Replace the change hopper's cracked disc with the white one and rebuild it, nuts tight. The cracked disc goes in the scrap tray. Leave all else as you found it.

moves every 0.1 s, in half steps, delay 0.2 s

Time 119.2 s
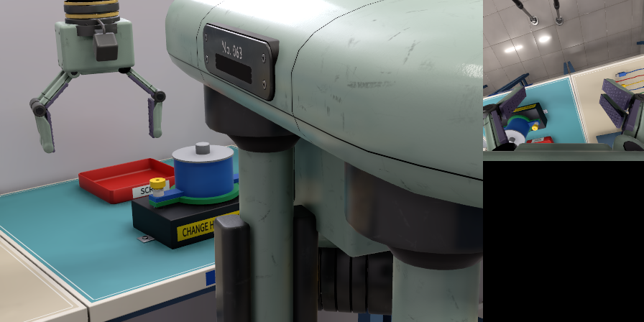C516 R455560486500600500406500466120e532534517

hold
R500494500
R500480500e500482500
R500464500e500464500
R500454500e500454500
R500456500e500456500
R500462500e500458500
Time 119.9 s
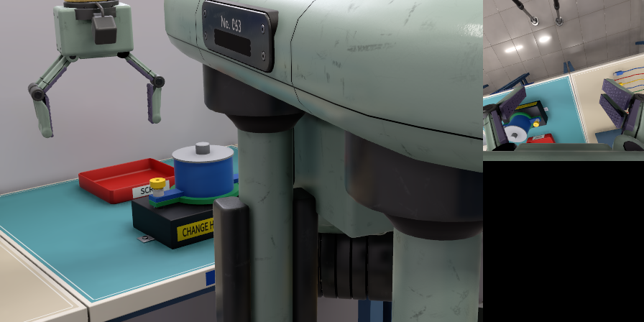C516 R455553486500600500406500466120e532528517

R500476500e502470501
R500490500
hold
hold
hold
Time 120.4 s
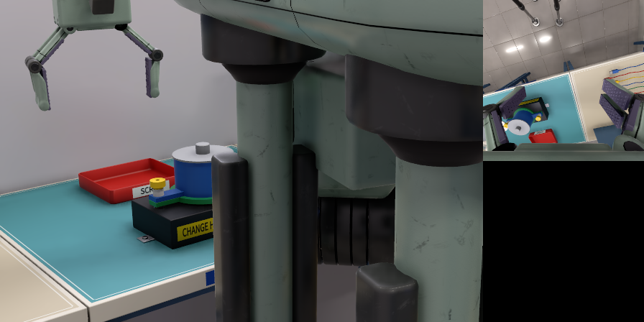C516 R455547486500600500406500466120e532521517

hold
B501499500
B504496500
B509490500
B515484500
B521478500
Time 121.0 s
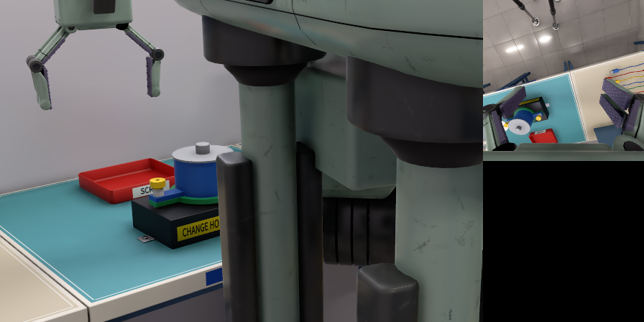C516 R456547487500600500406500466120e533521518

B525473500
B529468500
B532465499
B535462499
B537461500
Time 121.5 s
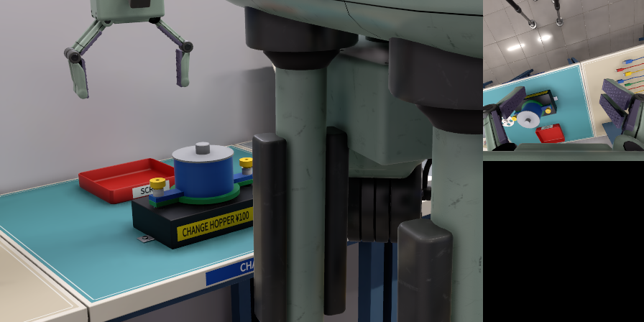C516 R466547507500600500406500466120e543521538

B539458500
B539458500
B538459499
B537460500
B535462500
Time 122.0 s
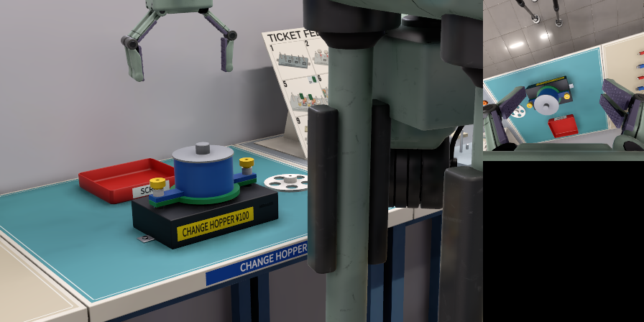C516 R480547534500600500406500466120e557521565

B533465500
B528470499
B524475500
B519479500
B515484500
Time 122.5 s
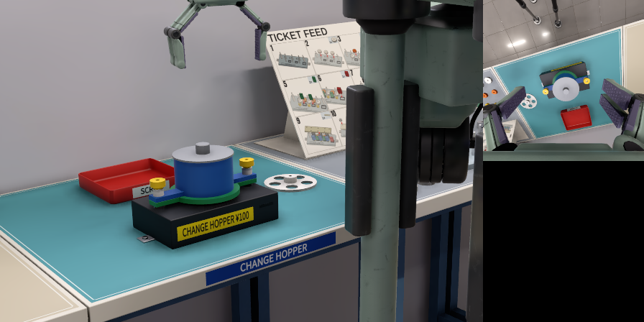C516 R492547556500600500406500466120e569521587

B509490500
hold
hold
hold
hold
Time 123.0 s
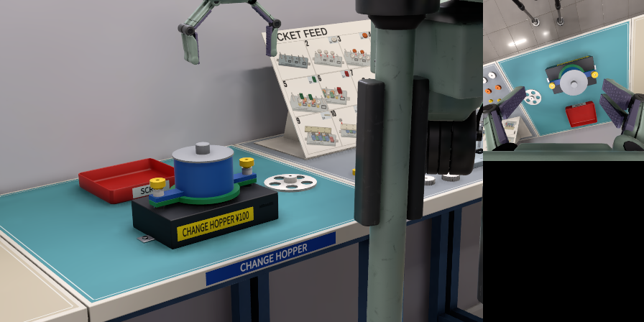C516 R494547561500600500406500466120e572521592

hold
hold
hold
R495494504500496500460
R488492509500490500460
R479510516500486500460
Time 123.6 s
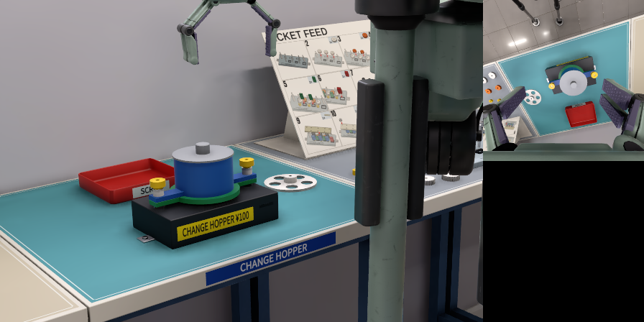C516 R494547561500600500406500466120e571521592

R470530524500484500500
R459550532500484500500
R455562534502484501500
R460566530502482501460
R471560523502482501460
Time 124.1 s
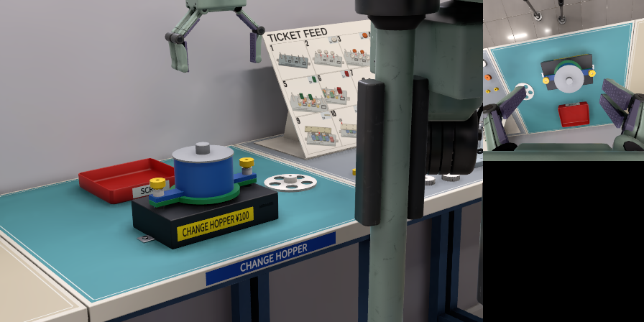C516 R486554568500600499412500453116e564528597

R483546513501486503460
R494532506499490502460
R499516502500494500460
R500506500500498500466
hold
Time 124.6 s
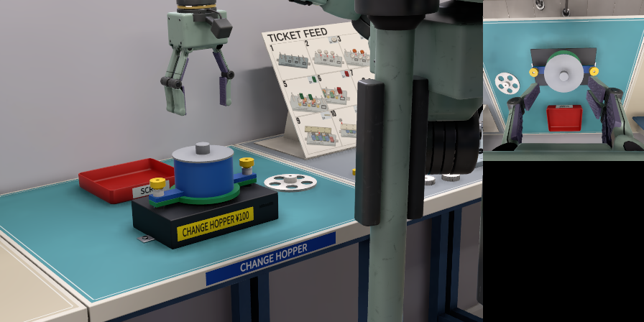C516 R481567572500600499418500442073e562536600

hold
R500498500
R500500500
R500510500
R498522499
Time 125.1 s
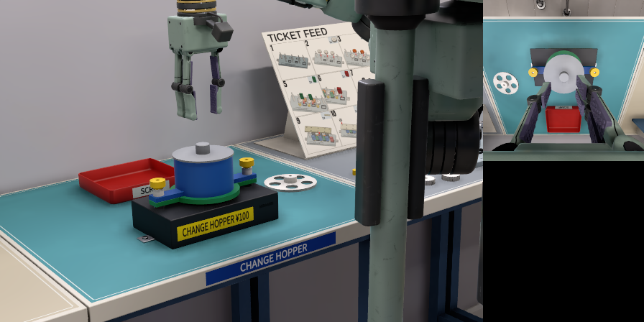C516 R481567572500600500419500442044e562536600

R498532499
R500540500
R500542500502500501500
R500542500
R500536500
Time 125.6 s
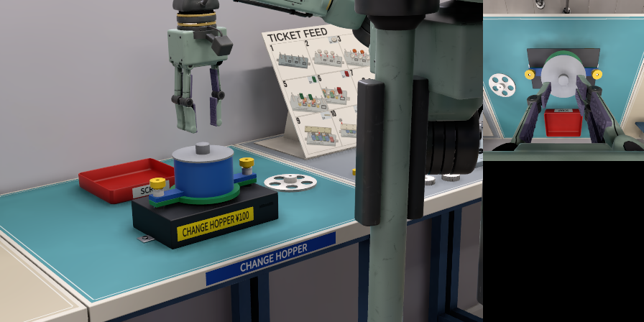C516 R481575572500600500419500442044e562540601

R500528500500500500460
R500516500500500500460
R500506500500500500460
R500500500500500500461
hold
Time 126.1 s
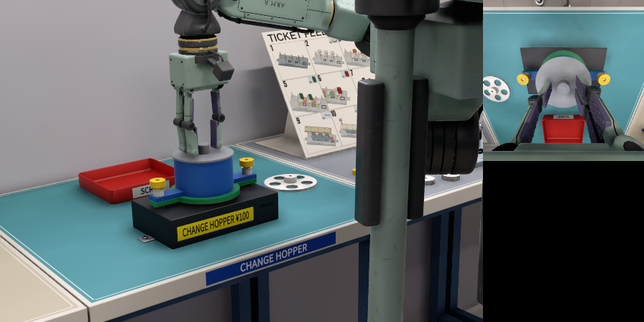C516 R481582572500600500419500442035e563543602

hold
hold
hold
hold
hold
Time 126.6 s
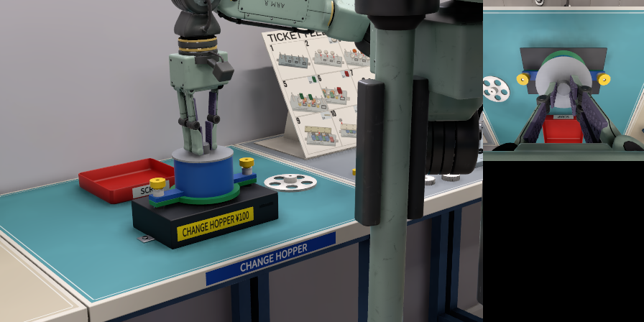C516 R481582572500600500419500442022e563543602

R500498500
R500488500
R502474501
R513466505
R531464511
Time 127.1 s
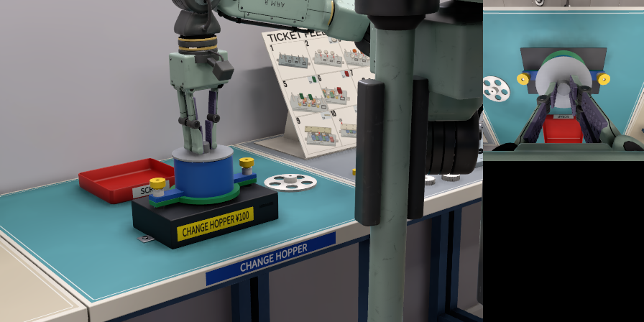C516 R481581572500600500419500442021e563542602

R560474523e571476488
R586486535e603476481
R602500540e615500481
R603512541e619500469
R605528542e620512463
